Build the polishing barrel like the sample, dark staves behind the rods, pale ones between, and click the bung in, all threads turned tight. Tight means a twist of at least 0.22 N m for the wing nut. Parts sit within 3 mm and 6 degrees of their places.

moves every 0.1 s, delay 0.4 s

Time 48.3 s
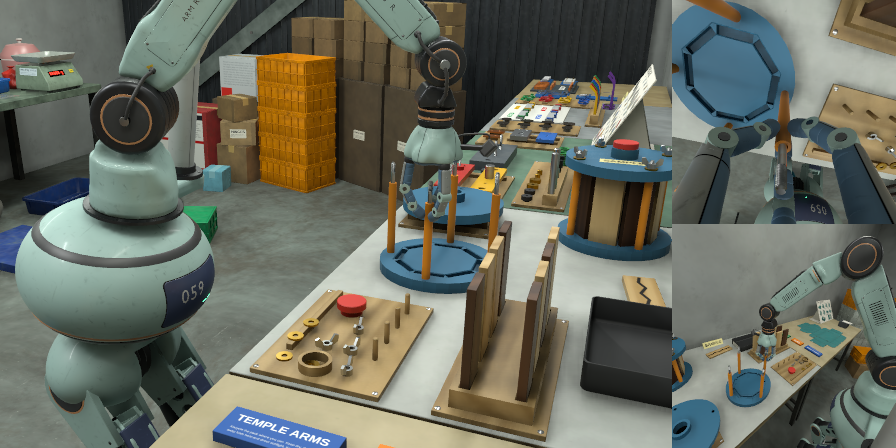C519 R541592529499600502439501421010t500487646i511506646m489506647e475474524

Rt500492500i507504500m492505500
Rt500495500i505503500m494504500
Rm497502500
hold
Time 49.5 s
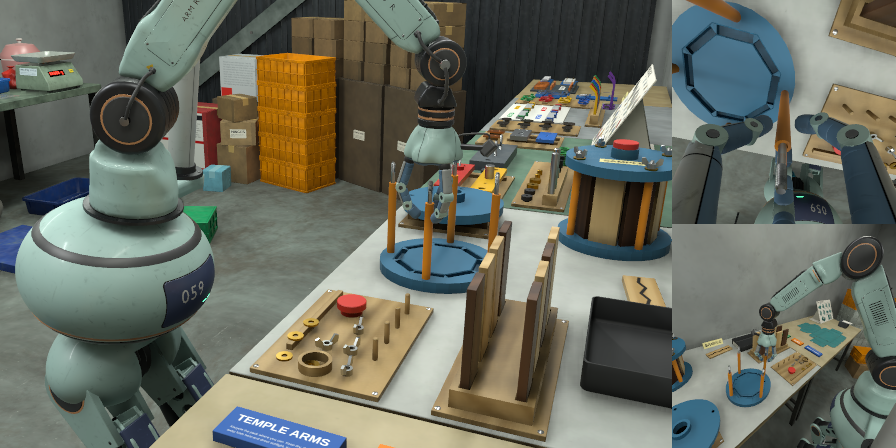C519 R541591529499600502439501421027t500478647i519510646m481511647e474474524

R508473489500484500500
R513485483500474500500
R517494477500465499500
R519498472500458499500
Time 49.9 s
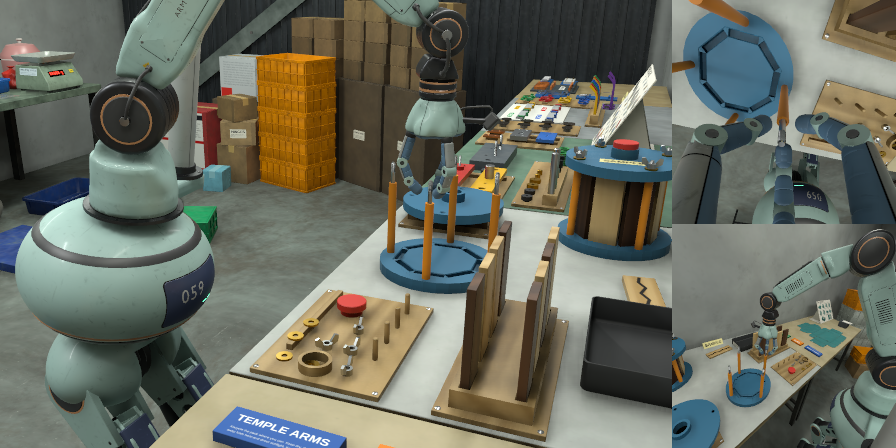C519 R542577528500600502443501418031t500476647i520511646m480512647e468470524

R521498468500454500500
R522497467500452500500
R522497467500451499500
R522497468500451499500
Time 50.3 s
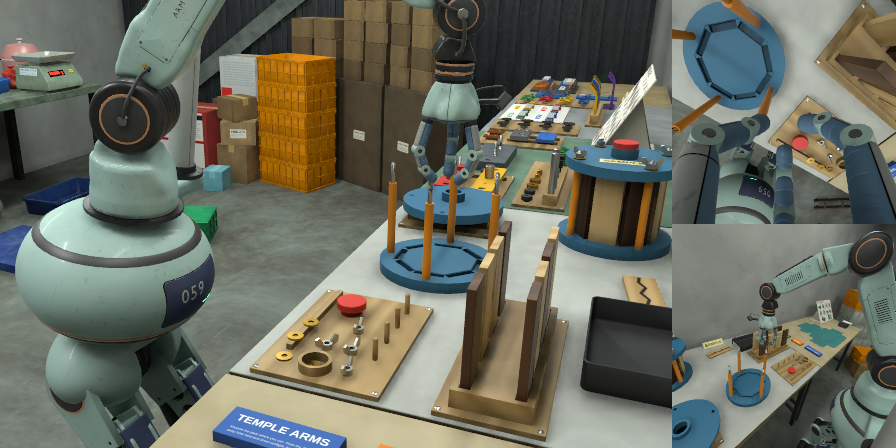C519 R547573520500600502481502402033t500475647i521512646m479512647e469471522

R522497469500452499500
R519498473500459499500
R515500478499466499500
R510508485499476500500
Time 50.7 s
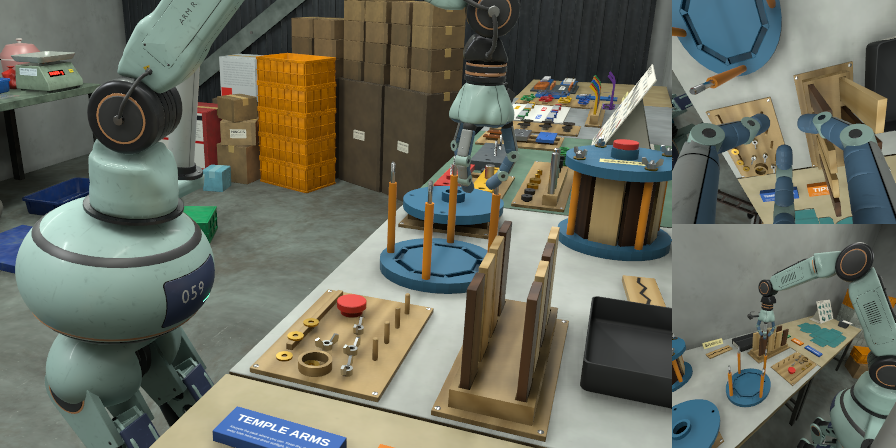C519 R558571504499600501558501418033t500475647i521512646m479512647e478478516

R506516490500485500500
R503518495500493500500
R501515499
R500509501
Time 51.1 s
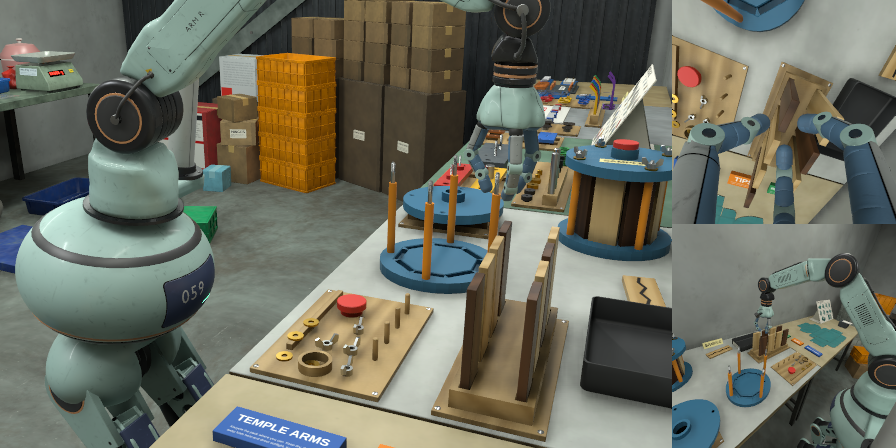C519 R565572494499600500590501457033t500475647i521512646m479512647e484484512

hold
R500500500
hold
R500501500
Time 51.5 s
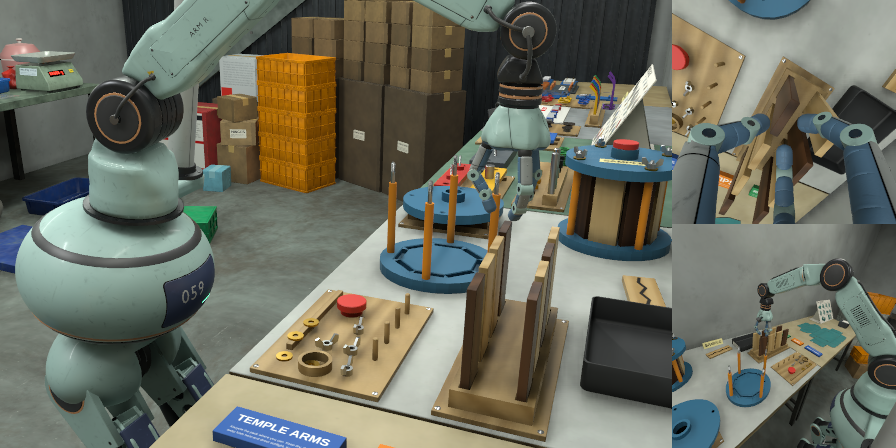C519 R565578493499600500593501463033t500475647i521512646m479512647e486486511

R501505500500499499500
R503511500
R503518499
R502523499t500505500i496498500m505497500
R501520500
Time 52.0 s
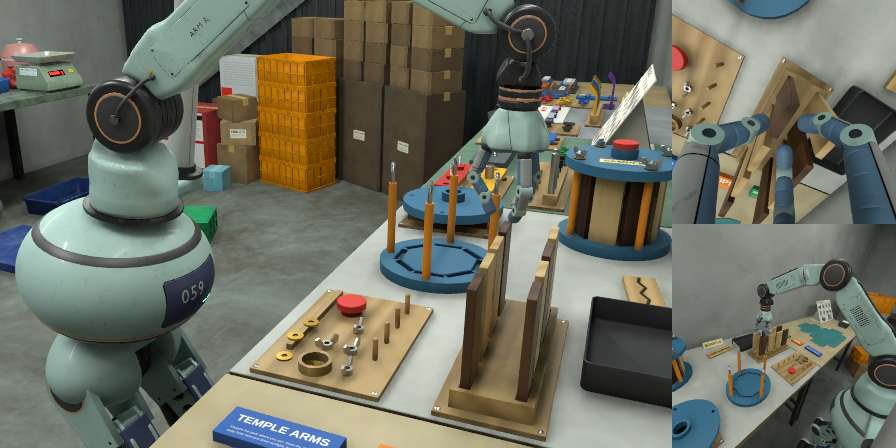C519 R566579493500600500593500463033t500475647i521512646m479512647e486487511

R500514500t500505500i496498500m505497499
R500506500t500505500i496497500m505496499
Rt500505500i496497500m505497500
Rt500505500i496497500
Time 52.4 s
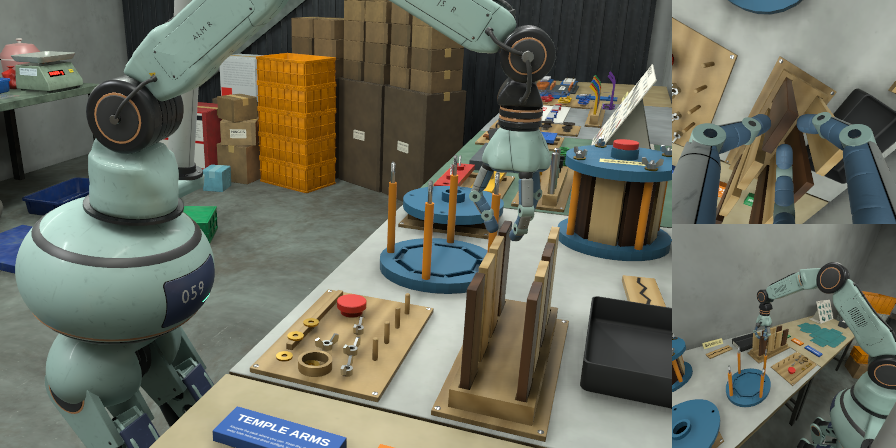C519 R567588493500600500593500463026t500479647i518511647m482511647e489490510

Rt500500499i495497500m499500500
Rm499500499
Rt500500499i495496499
Rt500502499i498498499m502498499
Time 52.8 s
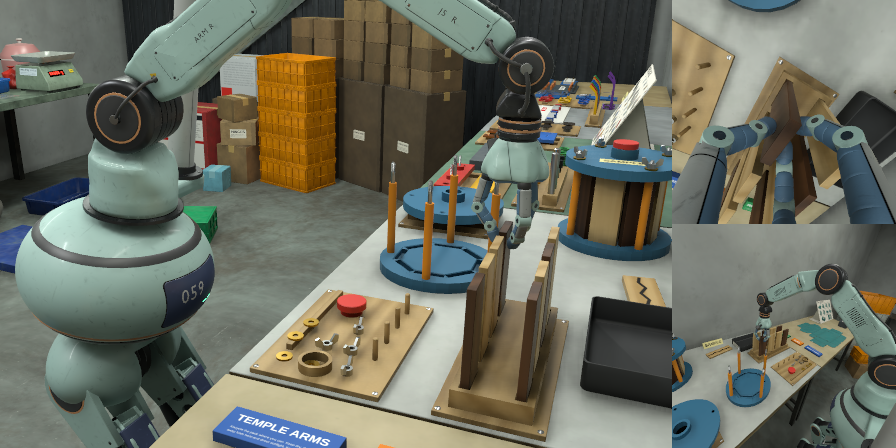C519 R567589493500600500593500463017t500483647i515509647m487508647e490490510

Rt500516492i482489488m519489489
R500499500t500529482i468481472m533480473
R500493500t500536474i463477460m537477462
R500485500t500536474i468477464m531478467
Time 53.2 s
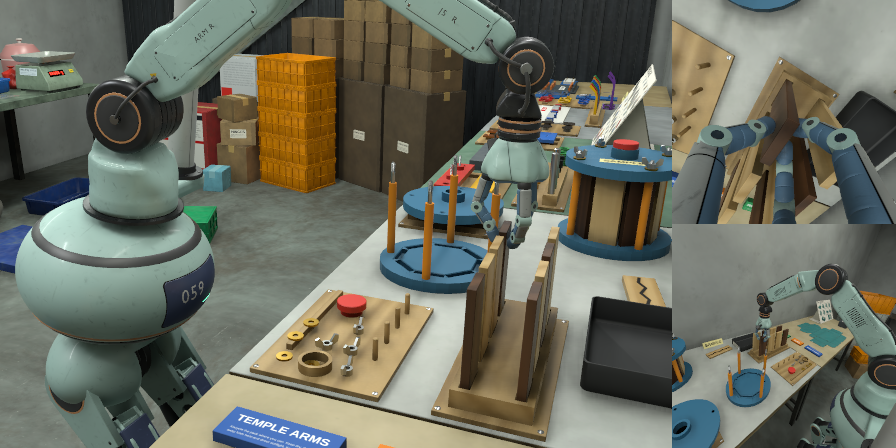C519 R567589493500600500593500463016t500482647i511507647m486508646e490490510

R499474502500501500500t500534475i467478462m532478464
R498465504500504500500t500534476
R494462511500512500500
R489464520499521500500
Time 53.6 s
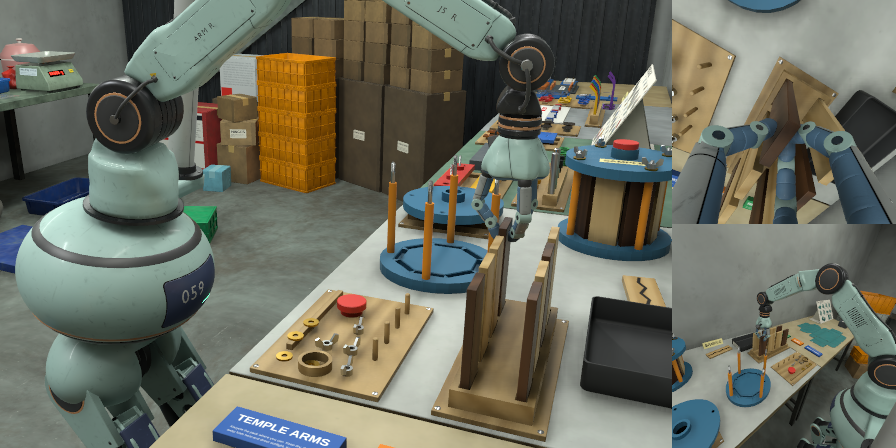C519 R567588493500600500593500463005t500485645i505506644m495506643e489490510

R484461528499530500500
R482457534499536500500
R480453537499540500500
R479452539499542500500
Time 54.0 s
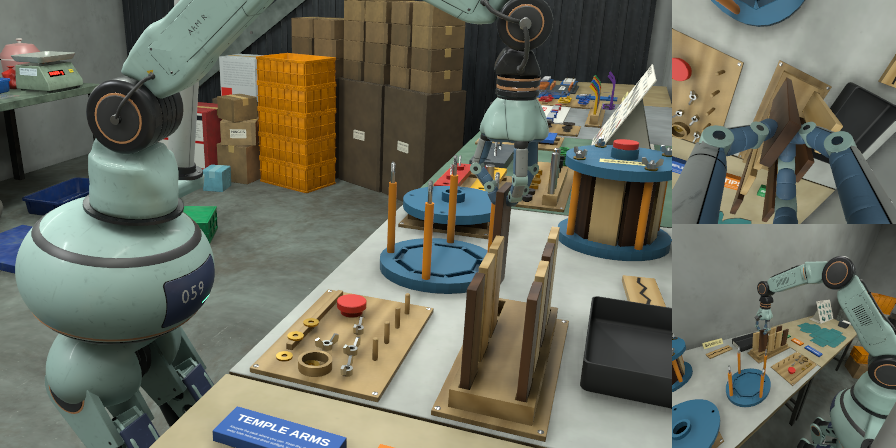C519 R564571498501600499585499448005t500485645i505506644m495506643e482482514

R479453539500542500500
R479455538500542500500
R480467535500539500500
R483483530500534500500
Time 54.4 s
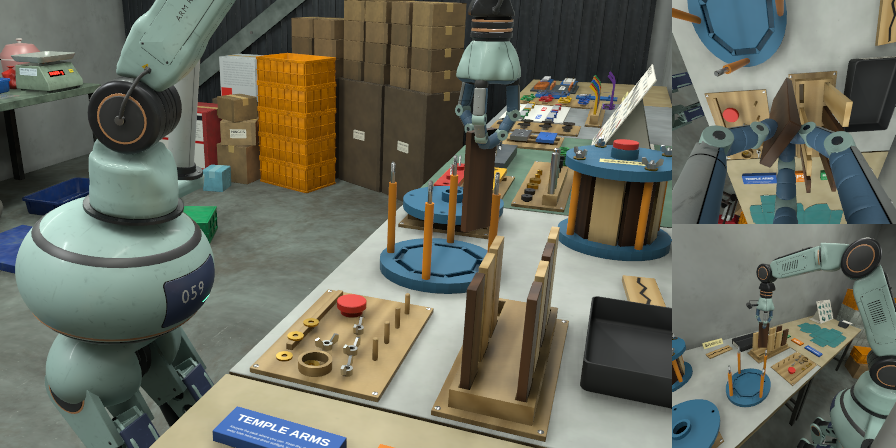C519 R557554511501600498550498414005t500485645i505506644m495506643e473474519

R487504525500527500500
R491524519500521500500
R494544512500514500500
R496557507500508500500
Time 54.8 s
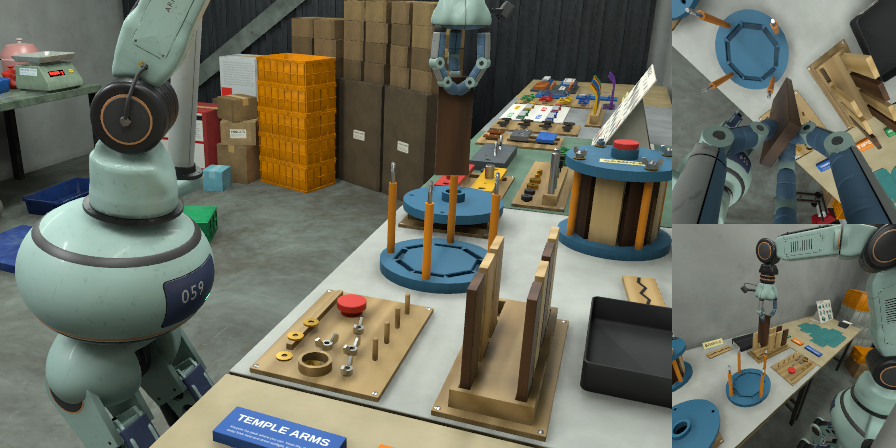C519 R548538527500600498493498400005t500485645i504506644m495506643e462467524

R498563503
R499564501
R499557500500500499500
R499547499
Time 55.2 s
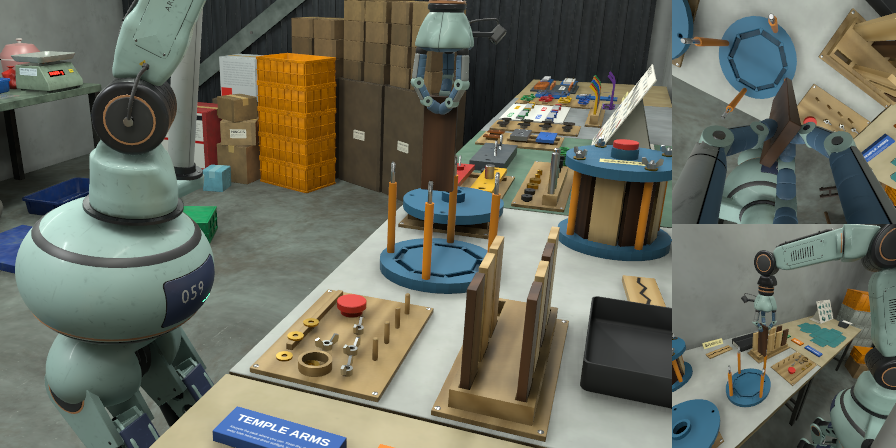C519 R544551534500600497466497406005t500485645i505506644m495506643e461466526

R499534499
R500521500
R500509501
hold
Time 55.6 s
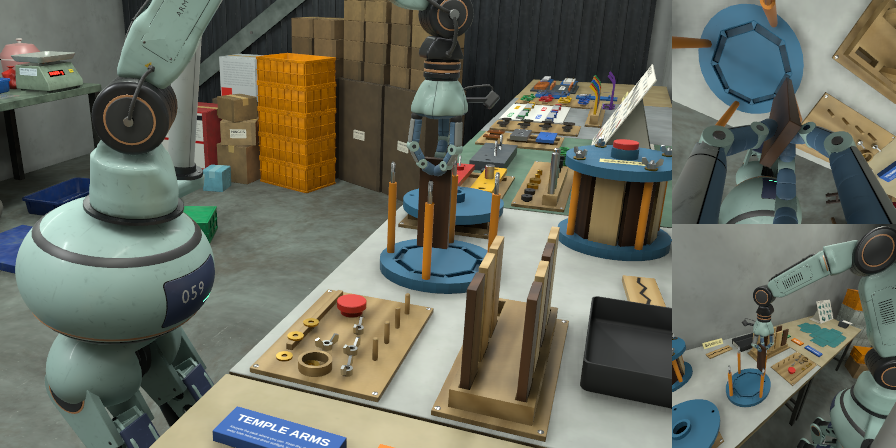C519 R544577535500600497465497407005t500485645i504506644m495506643e469470527

R500499500
hold
hold
R500501499501500501500
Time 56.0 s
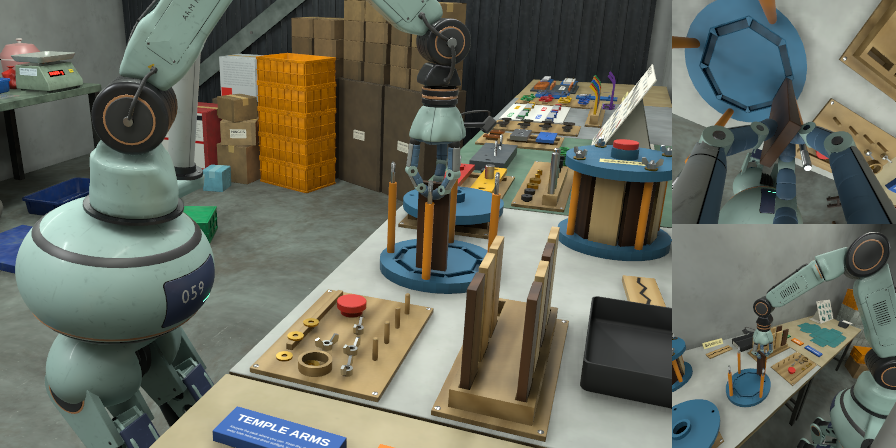C519 R544585535500600497465497407005t500485645i504506644m495506643e473473527

R499502498501500502500
R500503498
R500503499500500501500
R500505500
R500507500
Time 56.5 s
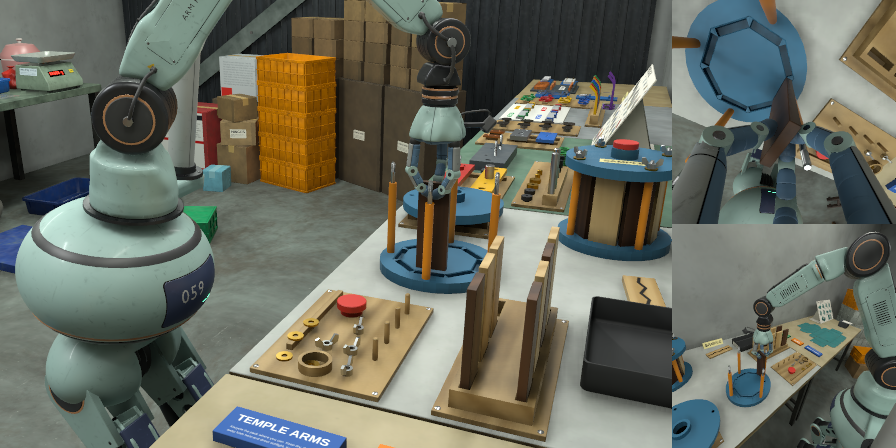C519 R544585535500600498465498406005t500485645i504506644m495506643e473473527

R500507500
R500505500
R500504500
R500504500
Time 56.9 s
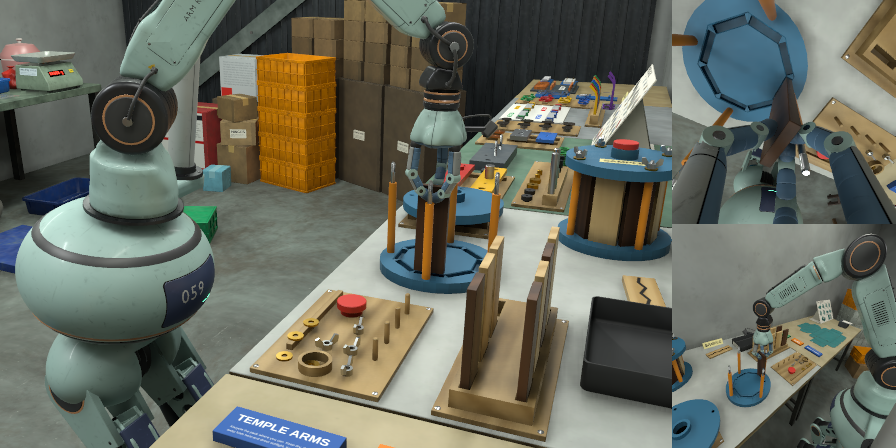C519 R544587534498600498465497407005t500485645i504506644m495506643e475475527

hold
hold
hold
Rt500518490i481487484m519487485
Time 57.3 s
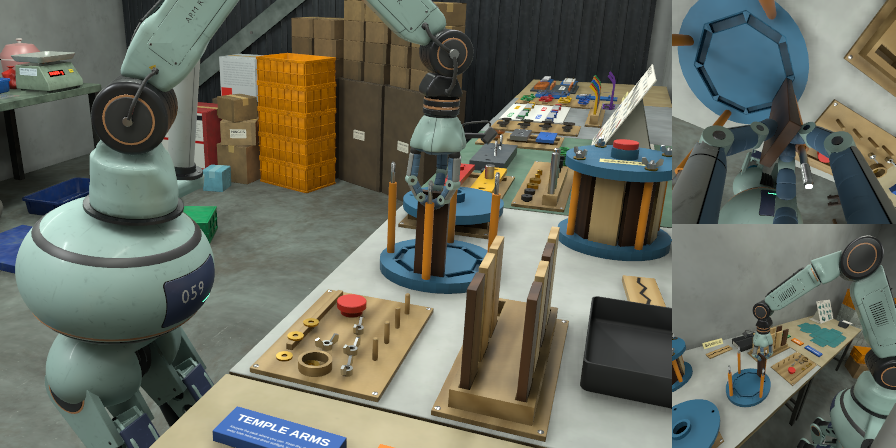C519 R544590534498600498465497407005t500485645i504506644m495506643e476475527

Rt500501500i499500500m501500500
Rt500498500i502501500m498501500
Rt500496500i503502500m497502500
R500501499t500493499i510504500m491504500
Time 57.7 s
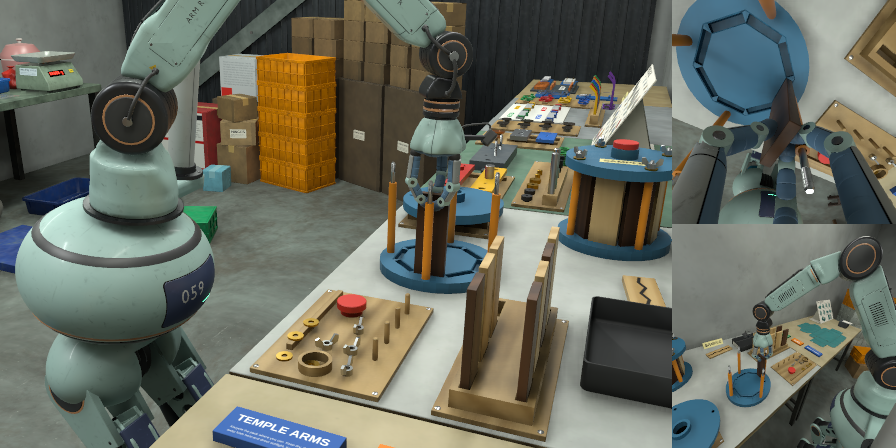C519 R544590534498600498465497407005t500485645i504506644m495506643e476475527

Rt500491500i511504501m490503502
Rt500495501i510503502m490503503
Rt500500501i507501502m493502502
Rm496501501
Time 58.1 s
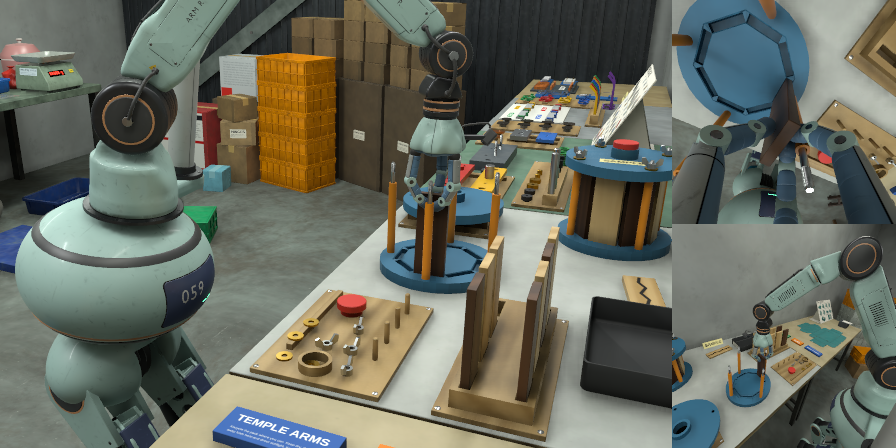C519 R544590534498600498465497407012t500481646i508509644m492508644e476475527

hold
hold
R500493500
R500484500m499500500
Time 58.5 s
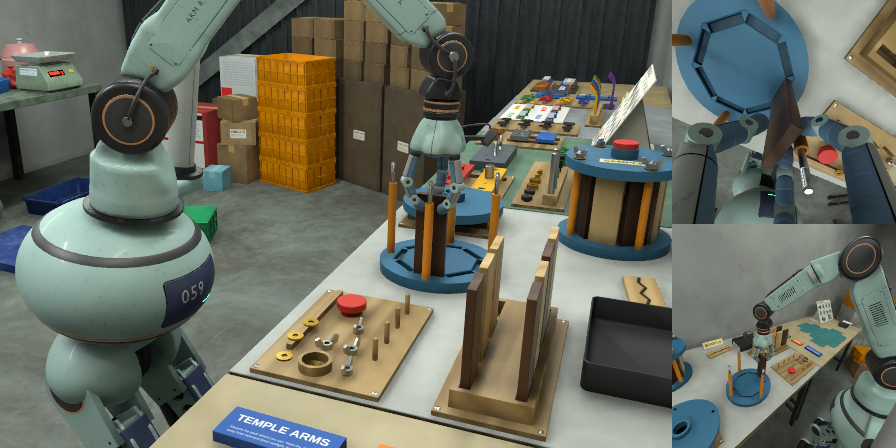C519 R544590534498600498465497407030t500475646i519512646m481512646e476475527

R500470500
R502461497500498500500t500499500i501501500
R506465489500492500500
R510476480501486500500
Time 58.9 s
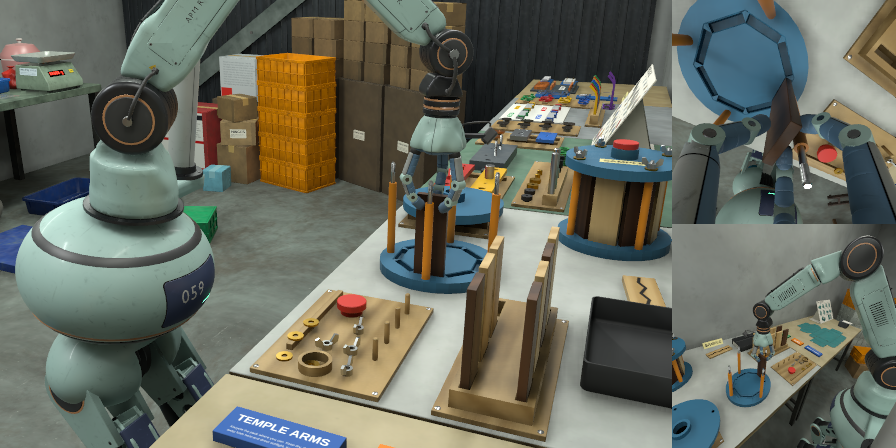C519 R544587534498600498465497407031t500476646i520512647m480512646e475474527

R516488468501478501500
R522495457501470501500
R526499449501465500500
R528499444501461500500
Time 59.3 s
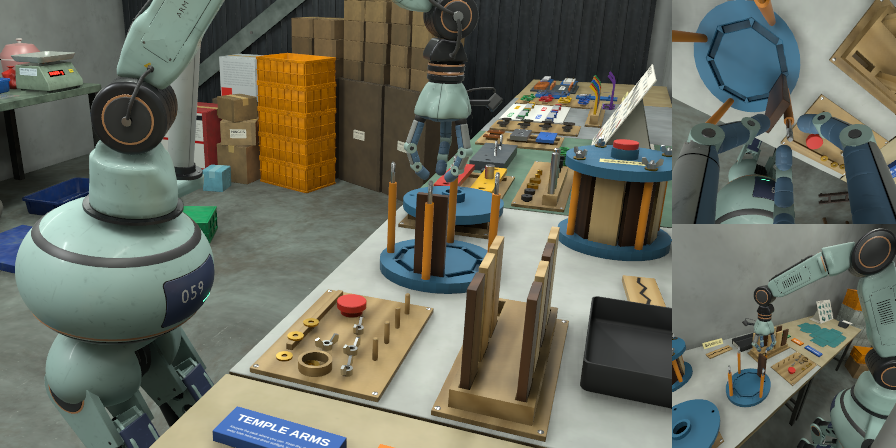C519 R545574531499600498472498404032t500476646i521512647m479512646e470471526

R528499443501460500500
R528499443501460500500
R528500444501460499500
R527499445501460499500
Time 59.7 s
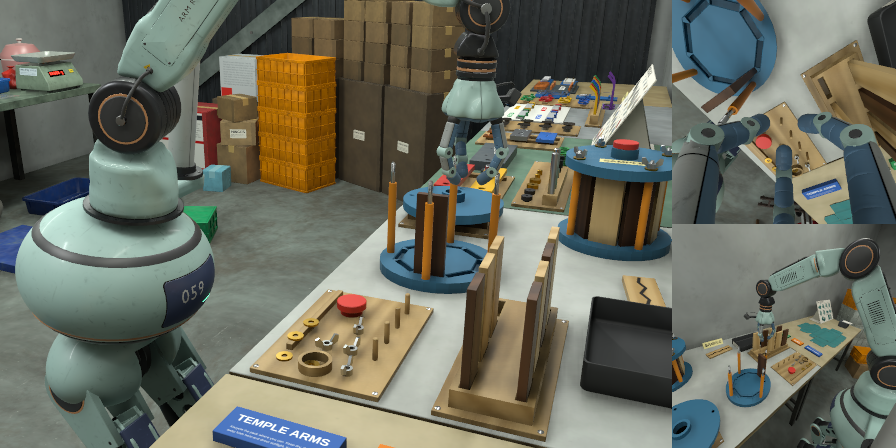C519 R555571512499600499517499402033t500475646i521512647m479512646e475475520

R524499450500465499500
R521501458500471499500
R515508472500479499500
R509516482499486500500
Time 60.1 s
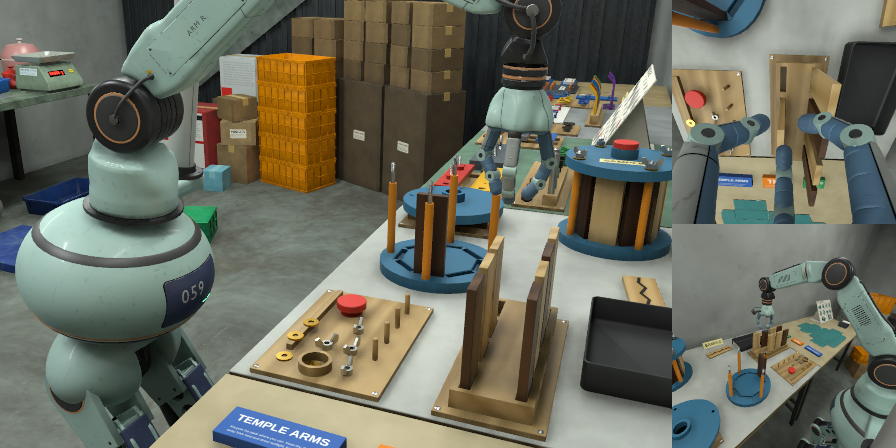C519 R567571487499600500570501428033t500475646i521512647m479512646e485485510

R504518492499493500500
R502516498
R500509500
R500503500
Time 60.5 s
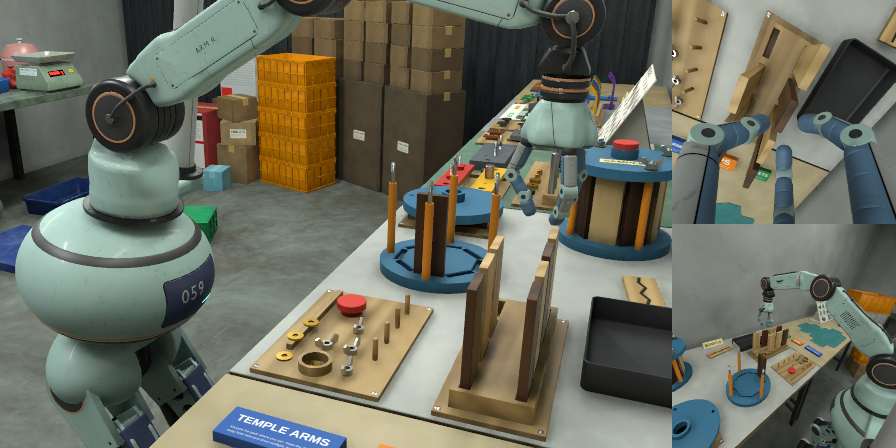C519 R575574470499600500592501462033t500475646i521512647m479512646e494501500

hold
hold
R501505500
R502511500
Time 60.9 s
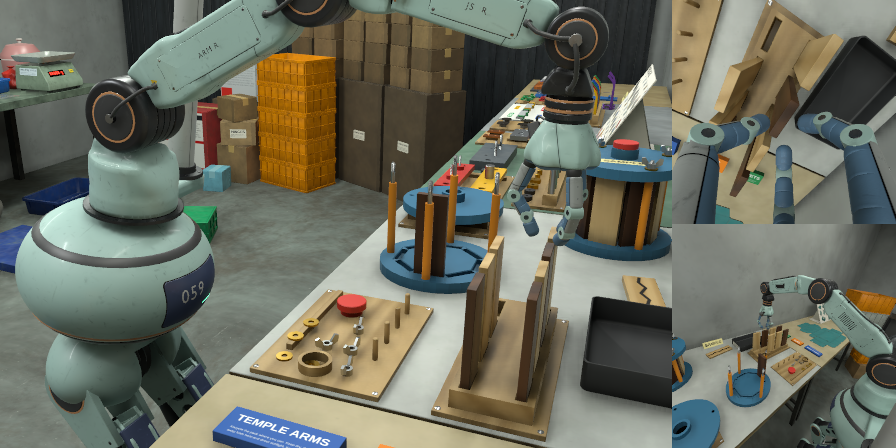C519 R575578470500600500593500463033t500475646i521512647m479512646e495502500

R503519500
R502523500500500499500t500504500i496497500m504498500
R500520500
R500513500t500504500i496497500
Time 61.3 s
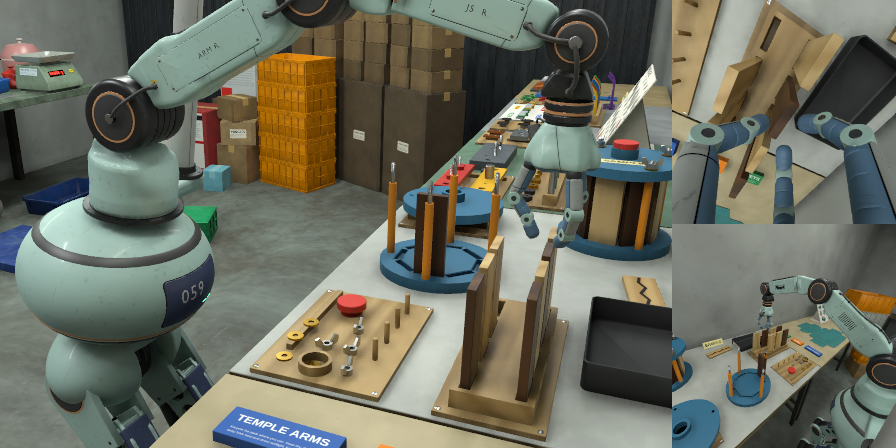C519 R575580470500600500593500463033t500475646i521512647m479512646e495503500

R500508500t500504500i495497500m504498500
Rt500504500m504498500
Rt500504500i495498500m504498500
Rt500505500i495497500m504498500
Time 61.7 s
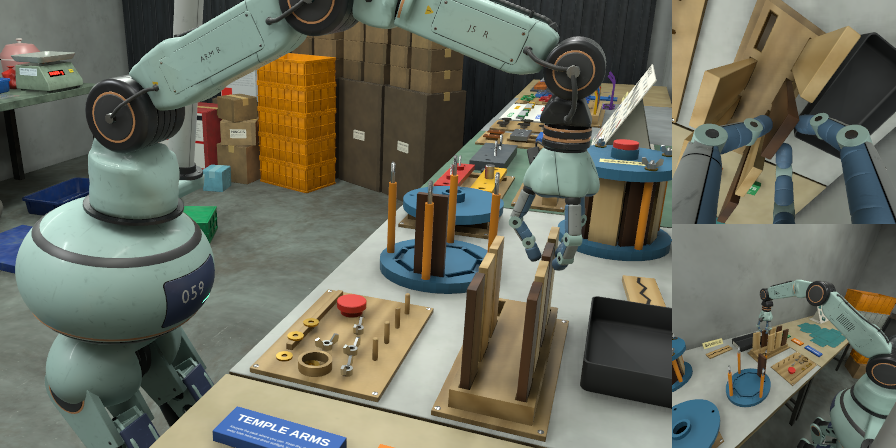C519 R576588470500600500593500463026t500479646i518510647m482510646e497505499

Rt500499500i499499500m504497500
Rm504497500
Rm505496499
Rm505496499
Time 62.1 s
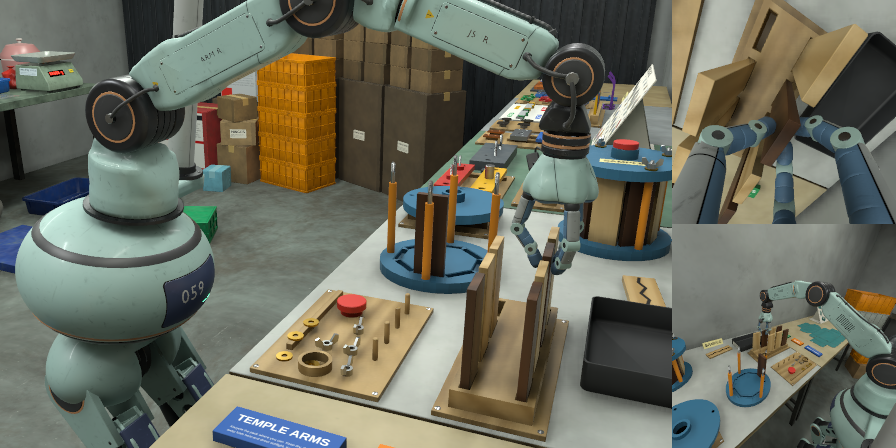C519 R576590470500600500593500463017t500483647i513508647m486509647e497506499

R500499500t500509496i489493494m510494494
R500494500t500524487i472484479m524485480
R500487501t500535476i463478463m534479464
R499475501t500536474i466478464m533477463
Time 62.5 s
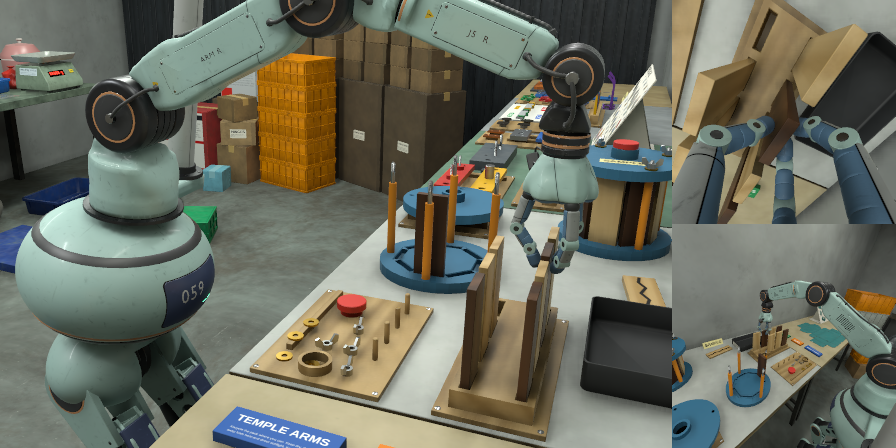C519 R576589470500600500593500463015t500481647i513508647m490507647e497506499

R497464501t500535475i466478462m534478461
R494452503t500534476i466478463
R492445507
R491442515
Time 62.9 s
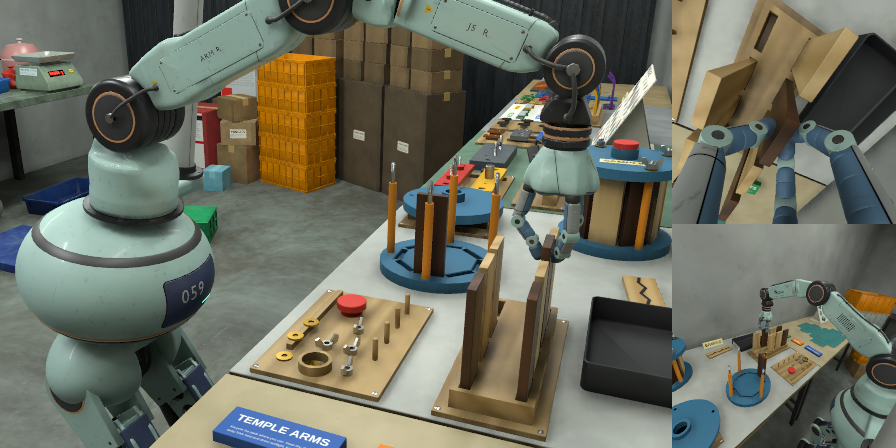C519 R576586470500600500593500463005t500484645i506505643m496505644e496505499

R491445523
R492451533
R493458543
R494468552500500500500
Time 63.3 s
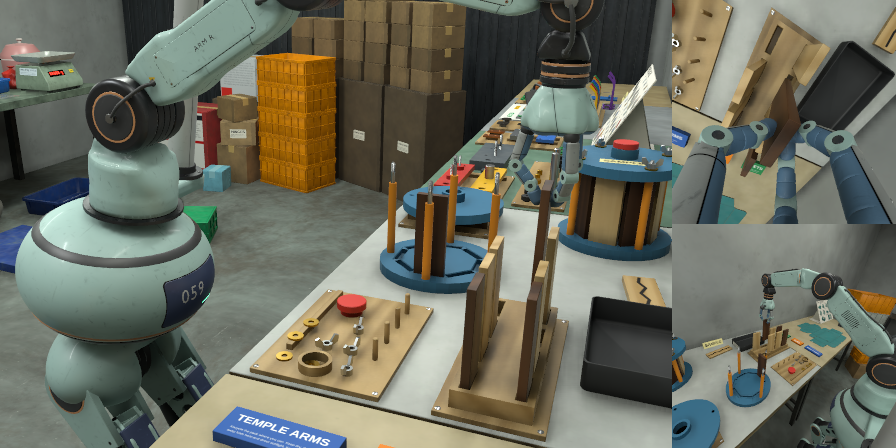C519 R573561473501600500593499463005t500484645i505506643m496506644e491494502

R495477556
R496484560500500499500m533478462
R497490562t500525482i467483465m534482464
R497493561t500495505i502503504m499502504
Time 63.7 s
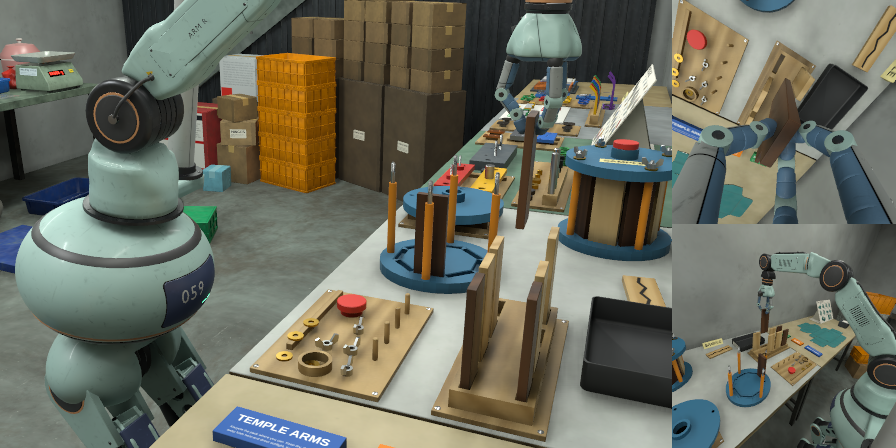C519 R570544488501600499593499463005t500484645i505506643m496506644e486487508

R497494561i501503504
R497498558500500499500t500497504m500501503
R497504555t500502501i497500501m503499500
R498518544t500505500i496498500m503499500
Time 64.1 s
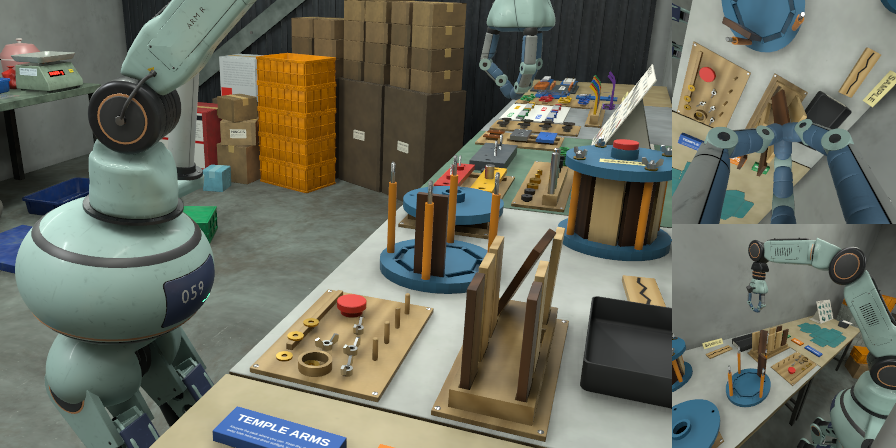C519 R568538518502600499593498463000t500491643i506501643m495501644e480479522

R499534531501499500500t500505500
R499548517t500506500i496499499
R499556507t500505498i493497496m508496496
R500560501t500505497i492496496
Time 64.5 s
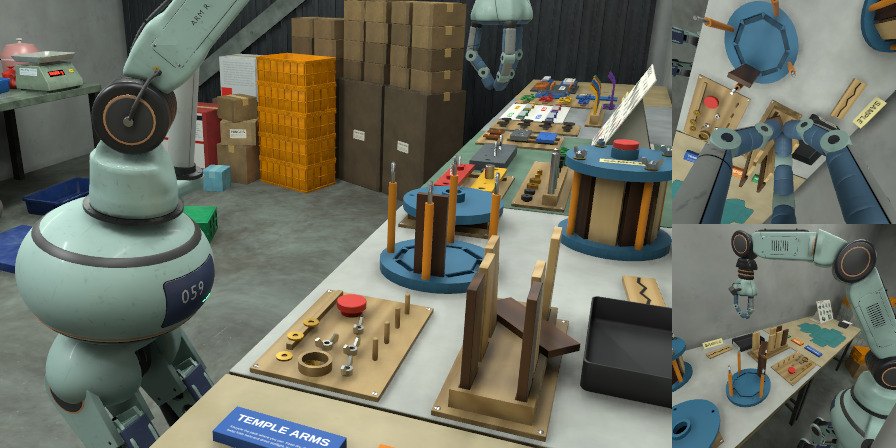C519 R567540541503600498593497463001t500490647i507503647m494503648e479478530

R500560500m507496496
R500554500500500499500m507496496
R499544500
R499529499
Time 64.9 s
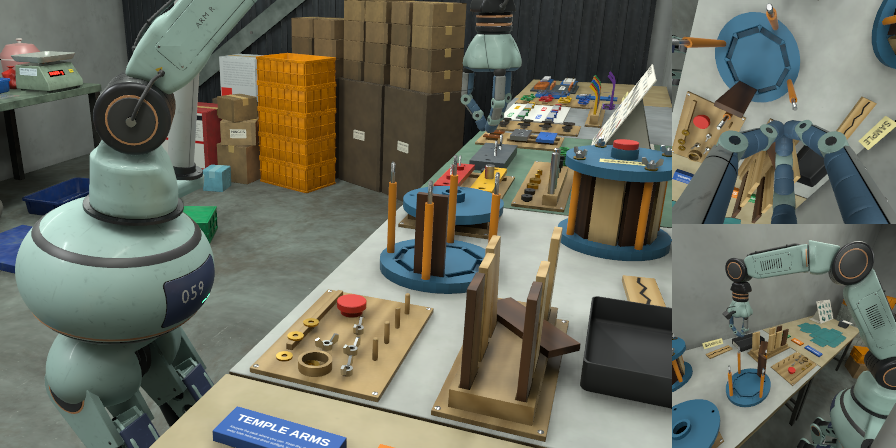C519 R567560545503600499593497464000t500492648i506504648m494504648e481479532

R500519499i493496496m506496496
R500508500
hold
Ri494496496
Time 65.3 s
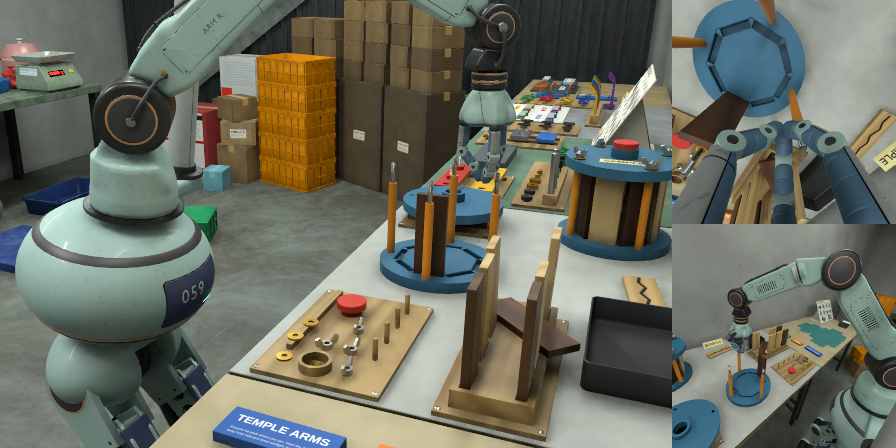C519 R567582545503600499593497464000t500492647i506503648m494503648e486484532

hold
hold
hold
hold
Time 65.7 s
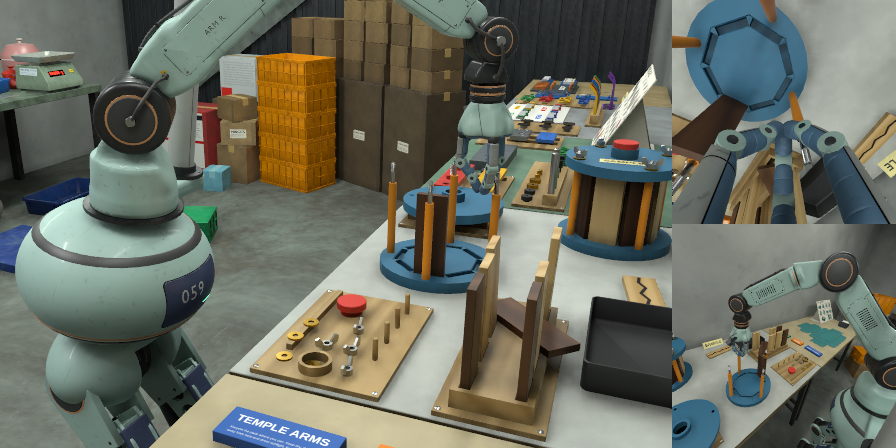C519 R567585545504600499593496464000t500492647i506503648m494503648e487485533

hold
hold
R500493500
R500484498m505497497
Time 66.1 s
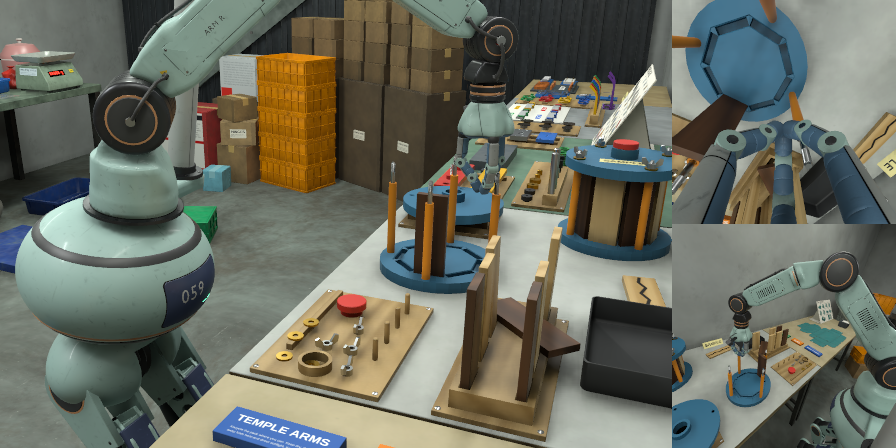C519 R567585545504600499593496464000t500492647i506503647m494503648e487485533

R499471492i495497497
R497462483t500504498
R493466467t500499499i500500498m500500498
R490478452501500501500t500490499i510505499m490505499
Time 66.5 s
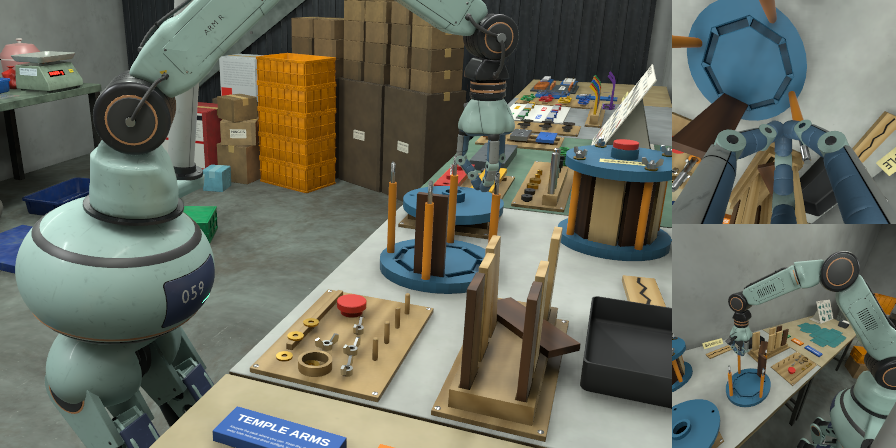C519 R567582545504600499593496464000t500492647i506503647m494503648e486484532

R488490442t500484499i516509499m484509499
R488498437500501501500t500486500
R487502437
R487502436500500501500
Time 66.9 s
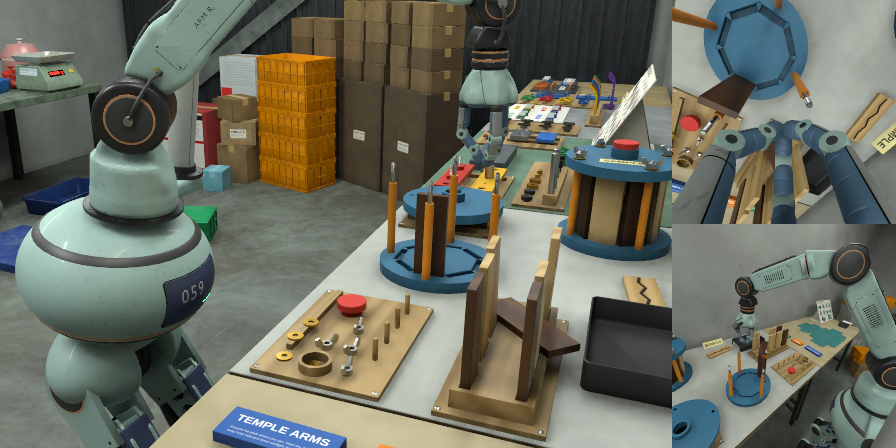C519 R564568532504600500593496464003t500489646i508504646m492504646e480478526

R487502437i501501500
R487503437499500501500m500501500
R487503437499500502500
R488502438i499500500m501500500
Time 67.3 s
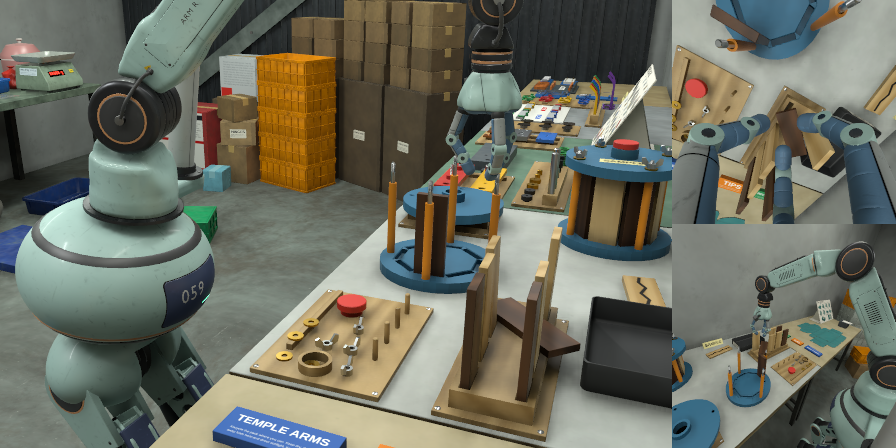C519 R559568508503600500593497463033t500475646i522511646m478511646e477476519

R488502437
R487503437
R487503440500501501500
R489504444
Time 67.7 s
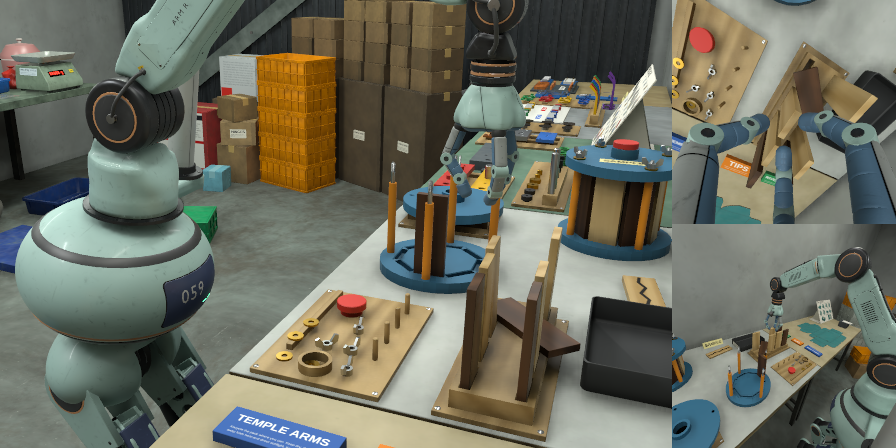C519 R553569477501600500593499464034t500475646i522512646m478512646e476478506

R492510457
R494517472
R497519486
R499517496
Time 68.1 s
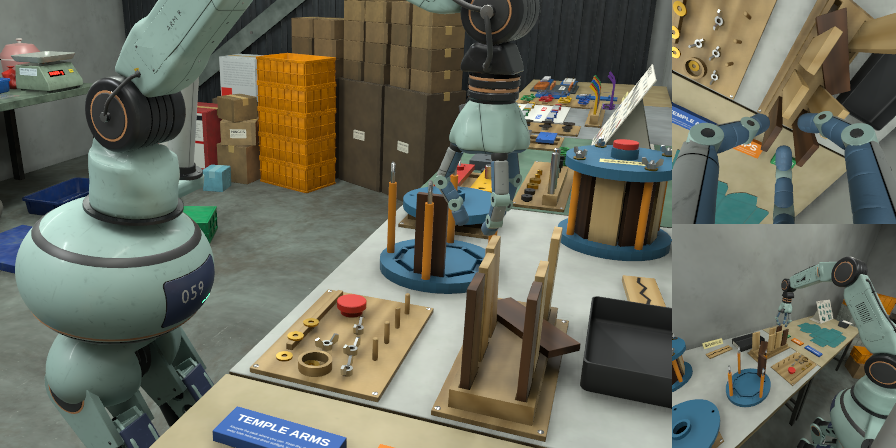C519 R547570451500600501593500463034t500475646i522512646m479512646e477484494

R500510500
R500503501
hold
hold
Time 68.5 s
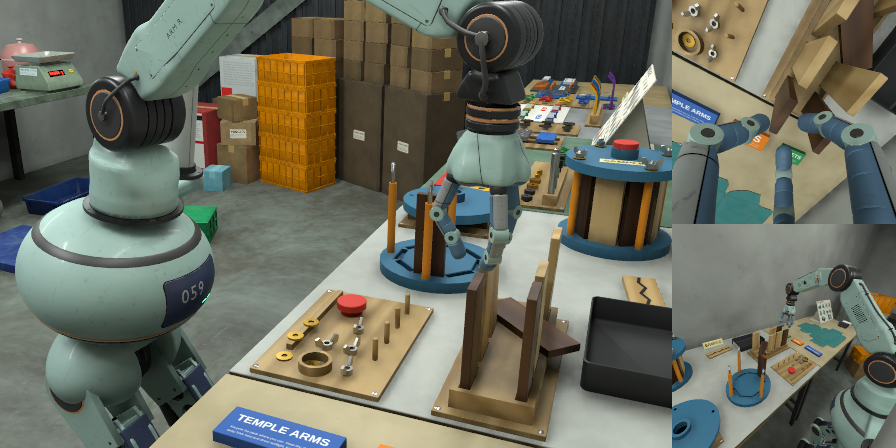C519 R546577443500600501593500463034t500475646i522512646m479512646e478487490

R502505500
R503511499
R502518499500499500500
R501523500t500504500i497499500m504498500
R501520500
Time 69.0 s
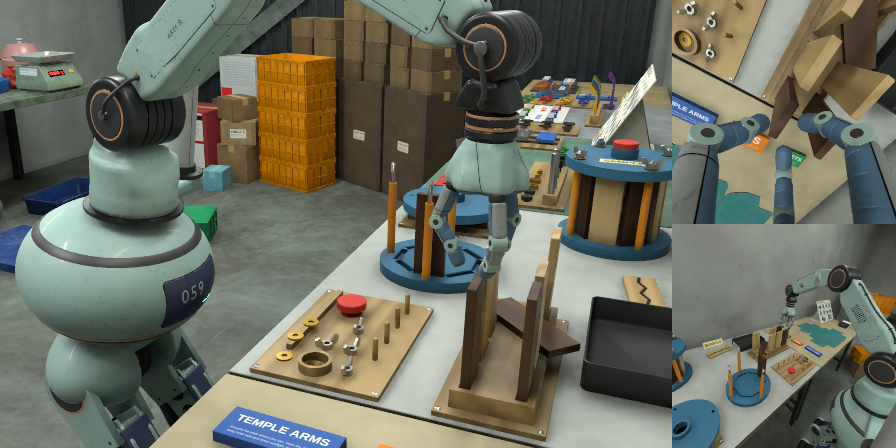C519 R546579443500600500593500463034t500475646i522512646m479512646e479488490

R500514500t500504500i497498500m504498500
R500507500t500504500i497498500m504498500
Rt500504500i497498500m504498500
Rt500504500i496498500m504498500
